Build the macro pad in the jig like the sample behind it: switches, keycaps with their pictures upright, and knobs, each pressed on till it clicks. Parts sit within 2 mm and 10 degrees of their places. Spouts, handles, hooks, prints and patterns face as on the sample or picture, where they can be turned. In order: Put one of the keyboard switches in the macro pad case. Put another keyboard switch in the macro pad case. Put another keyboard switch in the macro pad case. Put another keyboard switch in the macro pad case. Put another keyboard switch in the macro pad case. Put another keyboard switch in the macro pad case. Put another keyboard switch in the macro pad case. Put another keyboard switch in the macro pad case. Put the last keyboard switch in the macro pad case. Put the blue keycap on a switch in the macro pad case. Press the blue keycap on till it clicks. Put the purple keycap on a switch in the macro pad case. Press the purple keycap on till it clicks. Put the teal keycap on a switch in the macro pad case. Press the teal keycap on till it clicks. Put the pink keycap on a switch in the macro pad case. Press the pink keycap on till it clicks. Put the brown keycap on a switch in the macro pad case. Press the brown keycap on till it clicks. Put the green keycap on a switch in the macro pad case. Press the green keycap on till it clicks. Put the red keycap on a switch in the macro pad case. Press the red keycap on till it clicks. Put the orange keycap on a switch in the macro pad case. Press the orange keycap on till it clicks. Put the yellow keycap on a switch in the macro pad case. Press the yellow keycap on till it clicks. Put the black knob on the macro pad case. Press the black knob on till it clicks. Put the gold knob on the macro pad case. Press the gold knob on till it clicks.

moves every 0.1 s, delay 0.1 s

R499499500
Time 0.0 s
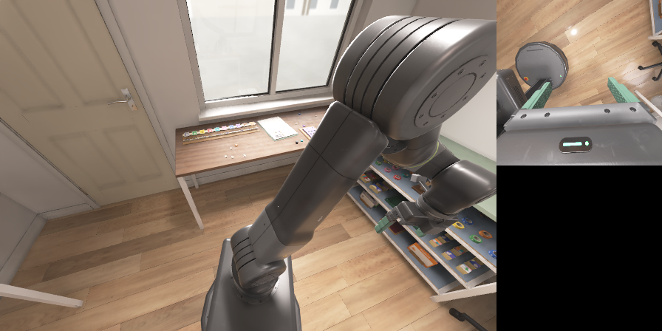C544 R616628305500600500600500491110e540516297

B501499501
B505496502
B510491504
B514486506
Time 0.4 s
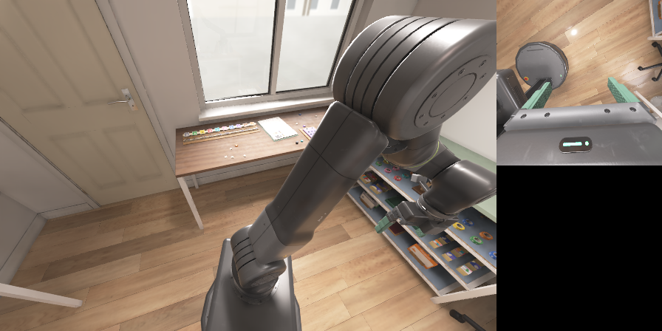C543 R616628305500600500600500491110e541516297

B519482509
B523478511
B527474513
B531471514
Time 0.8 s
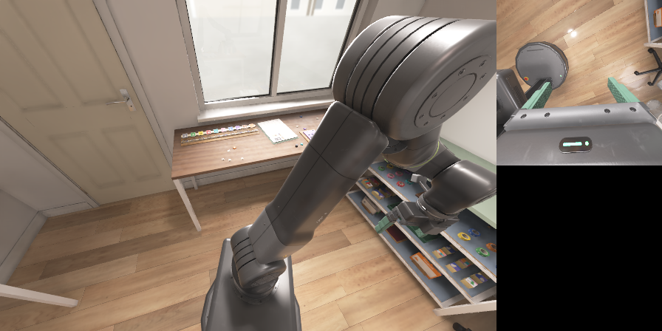C544 R616628305500600500600500491110e539516296

B535468516
R499500501 B539465517
B542462519
B545459520
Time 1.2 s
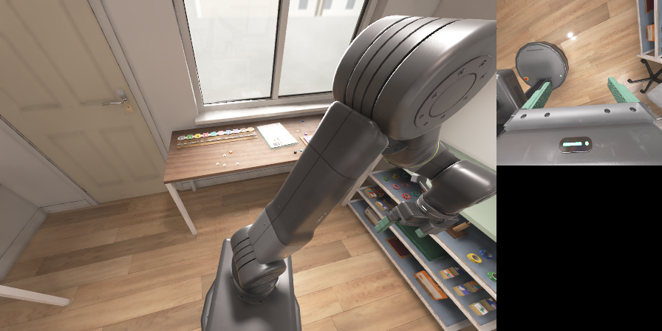C543 R616628305500600500600500491110e538516295

B547457521
B549455522
B550454523
B551453524
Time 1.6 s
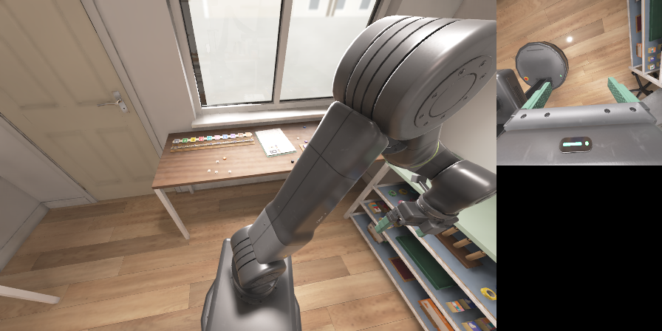C544 R616628305500600500600500491110e538516294

B552453524
B553452524
B553452524
B552453523
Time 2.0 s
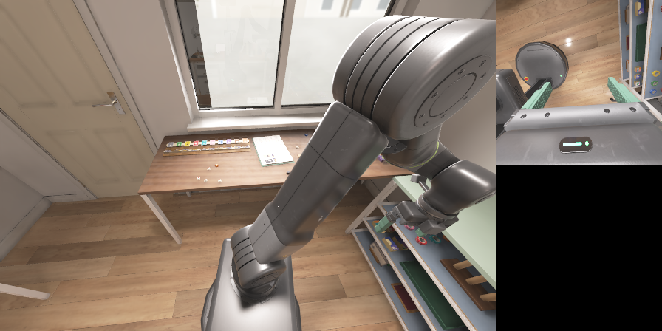C544 R616628305500600500600500491110e537516294

B551454523
B549455523
B547456522
B545458520
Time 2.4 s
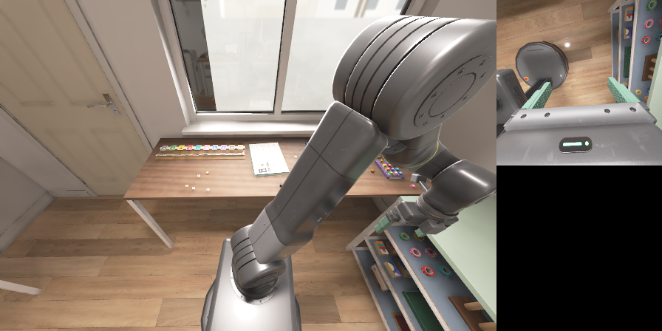C544 R615628305500600500600500491110e538516294

B543461519
B540464518
B536467517
B532470515
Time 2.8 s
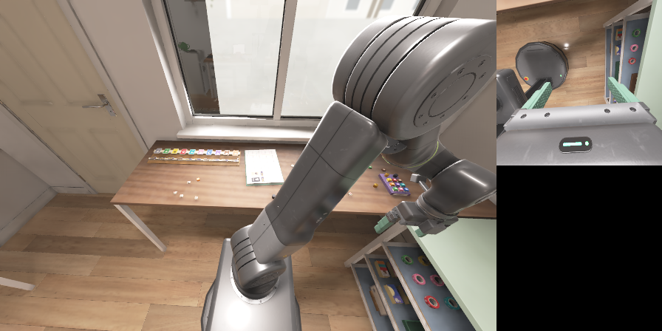C544 R615628305500600500600500491110e538516295

B528473513
B524477511
B520481509
B516485507
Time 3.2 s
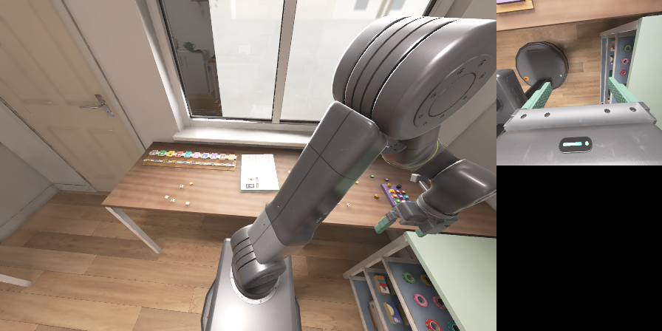C544 R615628305500600500600500491110e539516296

B511490505
B507494503
hold
hold
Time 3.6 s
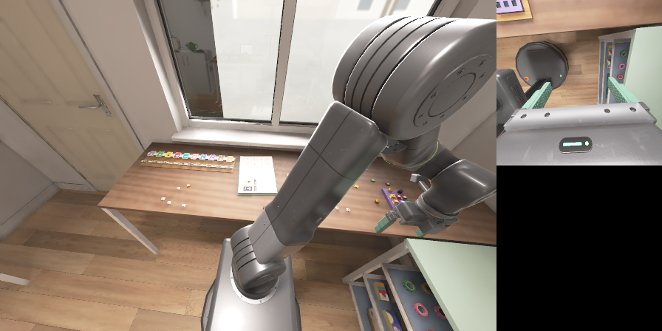C544 R615628305500600500600500491110e540516297

hold
hold
hold
R497501506500500500460
